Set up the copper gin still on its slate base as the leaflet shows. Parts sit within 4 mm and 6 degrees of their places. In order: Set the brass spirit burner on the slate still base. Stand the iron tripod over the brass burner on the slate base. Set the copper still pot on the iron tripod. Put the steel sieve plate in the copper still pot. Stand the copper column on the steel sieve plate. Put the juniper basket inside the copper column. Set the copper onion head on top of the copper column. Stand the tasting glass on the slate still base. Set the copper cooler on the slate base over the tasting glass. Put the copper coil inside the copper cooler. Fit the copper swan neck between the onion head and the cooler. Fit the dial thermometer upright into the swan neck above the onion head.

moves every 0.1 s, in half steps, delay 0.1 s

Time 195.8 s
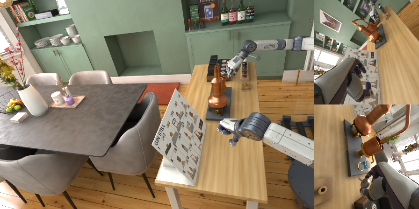C536 R587700577480595525413495450016t515525624i515568625m507544566r490540559l479540553e696669582 L537674406467594511511515402016t517475606i517432607m506457574r490460566l479461560e614648327

R489450472521488525500
R488452467522486526500t500511498m500501498r499501499l500501499
R483448459522486526500
R478444452522486526500
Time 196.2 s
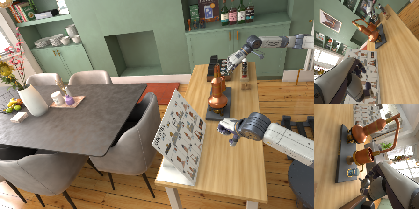C536 R584687571462585535419488442016t515525624i515568625m507544564r490541557l478541552e698666582 L537674406467594511511515402016t517475606i517432607m506457574r490460566l479461560e614648327

R475438447523486528500t500511497i502489498r500502499
R475438447522486526500
R475436447522486526500
R475438447523486528500
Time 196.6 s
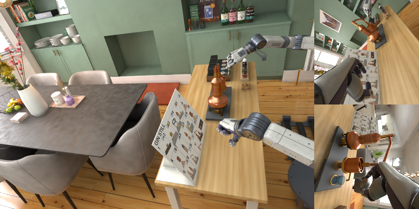C536 R578674561443570544428484432017t515525624i515569625m507545563r490543556l478542551e695668582 L537674406467594511511515402016t517475606i517432607m506457574r490460566l479461560e614648327

R475438447523486528500
R475438447522484526500
R475438450522484526500
R475438450522486526500
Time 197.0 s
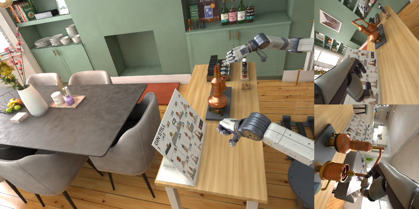C536 R572660550427550547439483423017t515525624i515568625m507545563r490543556l478542551e688671580 L537674406467594511511515402016t517475606i517432607m506457574r490460566l479461560e614648327

R473438448522486526500
R473438448522486526500
R474444453523486528500
R476450456523486528500
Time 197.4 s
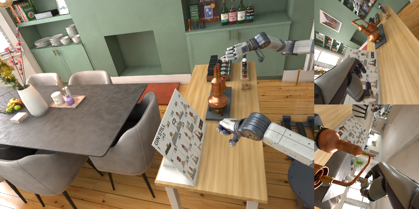C536 R566647540415528545450486415017t515525624i515568625m507545563r490543556l478542551e679672578 L537674406467594511511515402016t517475606i517432607m506457574r490460566l479461560e614648327

R479460461522486526500
R482470464521486525500
R477476460520488523500
R468476444515490519500
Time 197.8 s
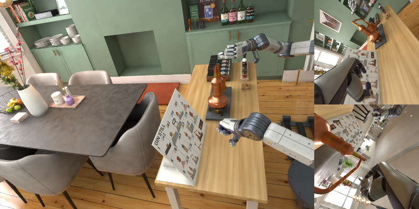C536 R561637531408504539461492408017t515525624i515568625m507545563r490543556l478542551e674673576 L537674406467594511511515402016t517475606i517432607m506457574r490460566l479461560e614648327

R460480431511492514500
R457490423511492514500
R461502430511494514500
R471506448509494511500
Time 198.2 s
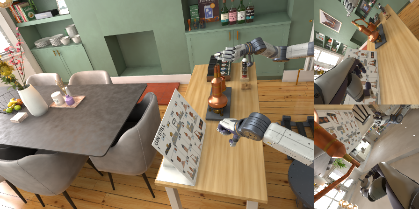C536 R554633518406490533467497406017t515525624i515568625m507545563r490543556l478542551e662676569 L537674406467594511511515402016t517475606i517432607m506457574r490460566l479461560e614648327

R481508467507496507500
hold
R499502496t502511497
hold
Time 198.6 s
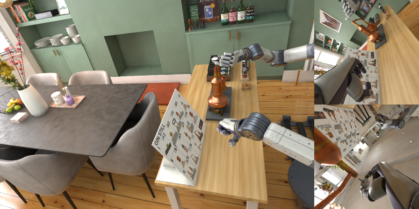C536 R549633510406482530470500405017t515525624i515568625m507545563r490543556l478542551e656679564 L537674406467594511511515402016t517475606i517432607m506457574r490460566l479461560e614648327

hold
R501512502497500499500
R501522502496500501500
R502526499
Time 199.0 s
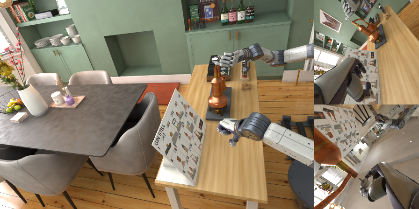C536 R549634510406483530470500405017t516525624i515569625m507545563r490543556l478542551e657680564 L537674406467594511511515402016t517475606i517432607m506457574r490460566l479461560e614648327

R500522500498500501500
R500520500
R500520500
R500520500
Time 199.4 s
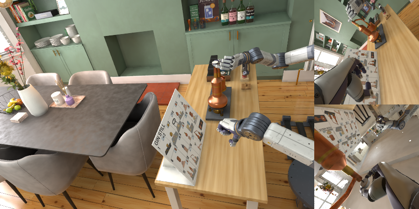C536 R549639510406483530470498405017t516525624i515568625m507545563r490543556l478542551e659684563 L537674406467594511511515402016t517475606i517432607m506457574r490460566l479461560e614648327

R500518500
R500512500
hold
R500502500
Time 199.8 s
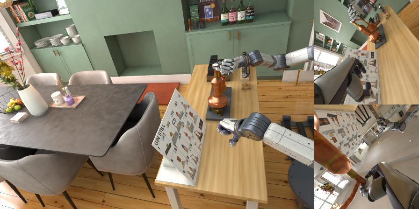C536 R549642510406483530470498405017t515525624i515569625m507545563r490543556l478542551e660686562 L537674406467594511511515402016t517475606i517432607m506457574r490460566l479461560e614648327

hold
hold
hold
R500500500t501505499i501494499
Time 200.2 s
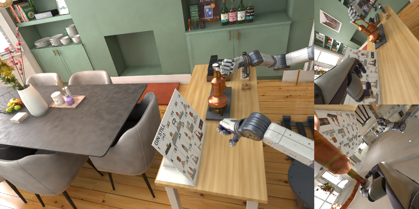C536 R549643510406483530470498405017t515525624i515569625m507545563r490543556l478542551e660686562 L537674406467594511511515402016t517475606i517432607m506457574r490460566l479461560e614648327

Rt501500500i500499500
R500498500t500498500i500502500
Rt500496500i500504500
Rt500493500i500508500m500499503r500499502l500499501
Rm500499507r500496504l500499504
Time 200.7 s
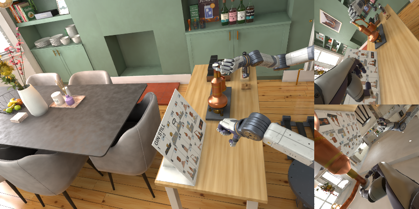C536 R549642510406483530470498405022t515522624i515572626m507545563r490543556l478542551e660686562 L537674406467594511511515402016t517475606i517432607m506457574r490460566l479461560e614648327

R500500500m500498507r500499505l500499503
Ri500501500m500500506r500499503l501499505
Rm500500505r500501504
Rl501499504
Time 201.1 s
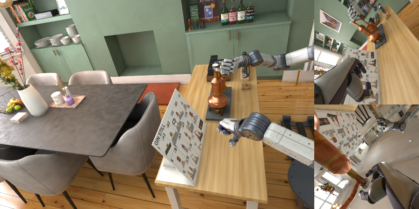C536 R549642510406483530470498405029t515517624i515578626m507543571r490541561l478540556e660686562 L537674406467594511511515402016t517475606i517432607m506457574r490460566l479461560e614648327

R508492497r500500503
R523480492r500500502
R542466502498500497500
R553458523492502488500r500499501
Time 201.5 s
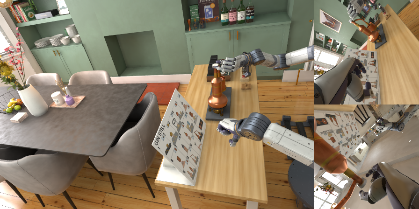C536 R552640509406483530470498405029t515516624i515578626m507543574r490541565l479539559e660685562 L537674406467594511511515402016t517475606i517432607m506457574r490460566l479461560e614648327

R554468543488504482500
R544490553484504475500r500499501e539466542
R534514556481504471500
R532526560480506470500
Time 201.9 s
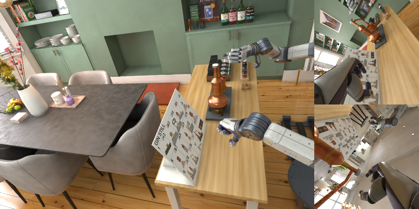C536 R563636518406499533467493406029t515516624i515578626m507543574r490540566l479539559e666678570 L537674406467594511511515402016t517475606i517432607m506457574r490460566l479461560e614648327

R533532562479506468500
R531534563479506468500
R531534563479506468500
R531536563479506468500
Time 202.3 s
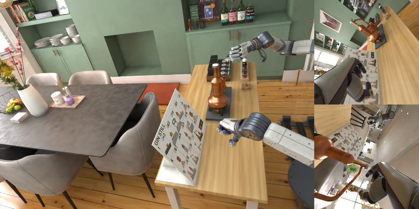C536 R570644530410525535461487409029t515516624i515578626m507543574r490540566l479539559e678672578 L537674406467594511511515402016t517475606i517432607m506457574r490460566l479461560e614648327

R531534563480506465500
R531534563480506465500
R530534564479506468500
R530536564479506468500
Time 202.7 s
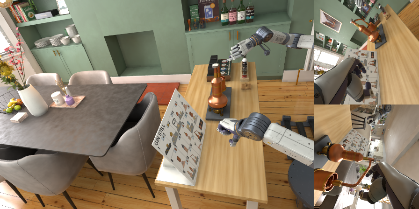C536 R577652543420550533454484412029t515516624i515578626m507543574r490540566l479539559e690664583 L537674406467594511511515402016t517475606i517432607m506457574r490460566l479461560e614648327

R530536564479506468500
R530536564479506468500
R530536564478506466500
R530534564478506466500
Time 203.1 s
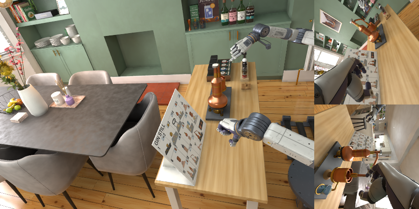C536 R584660556435571526447482417029t515516624i515578626m507543574r490540566l479539559e698658585 L537674406467594511511515402016t517475606i517432607m506457574r490460566l479461560e614648327

R530534564481506467500
R529536562481506467500
R525532557481506471500
R525530553484504475500
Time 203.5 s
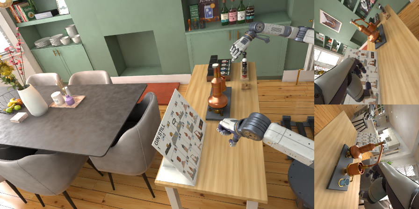C536 R590668569454587517440483422029t515516624i515578626m507543574r490540566l479539559e701656585 L537674406467594511511515402016t517475606i517432607m506457574r490460566l479461560e614648327

R522526548489504479500
R521522544492504484500
R515516531495502492500
R507508515498500497500
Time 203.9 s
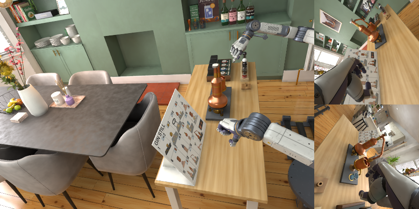C536 R596673578467594510435485425029t515516624i515578626m507543574r490540566l479539559e701656585 L537674406467594511511515402016t517475606i517432607m506457574r490460566l479461560e614648327

hold
hold
hold
hold
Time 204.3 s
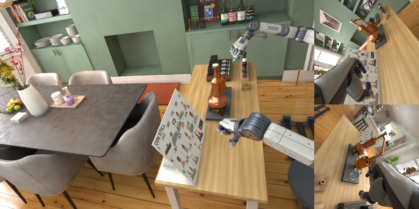C536 R596674579467594509436485425029t515516624i515578626m507543574r490540566l479539559e701656585 L537674406467594511511515402016t517475606i517432607m506457574r490460566l479461560e614648327

hold
hold
hold
hold
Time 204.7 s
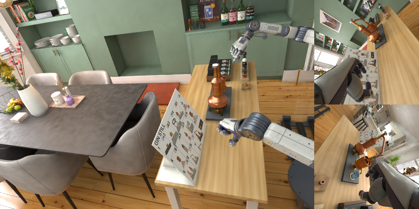C536 R596674579467594509436485425029t515516624i515578626m507543574r490540566l479539559e701656585 L537674406467594511511515402016t517475606i517432607m506457574r490460566l479461560e614648327

hold
hold
hold
hold
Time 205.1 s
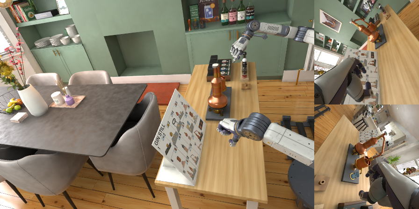C536 R596674579467594509436485425029t515516624i515578626m507543574r490540566l479539559e701656585 L537674406467594511511515402016t517475606i517432607m506457574r490460566l479461560e614648327

done
